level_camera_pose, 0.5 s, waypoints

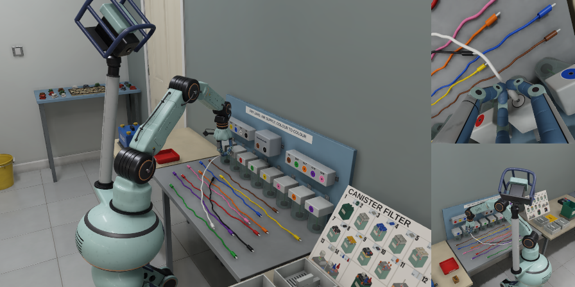R 41 761 1775, 4 100 3, 60 -5 80, 0, tips 0 -2 146, 11 8 146, -8 4 142. Base. Camera 871, 0 37 93, 100 0 0
R510690694504600503560495580000t500500500i500500500m500500500 B500500500

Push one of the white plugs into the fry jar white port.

R513690695504600503561495579048t500536468i459475454m534481464
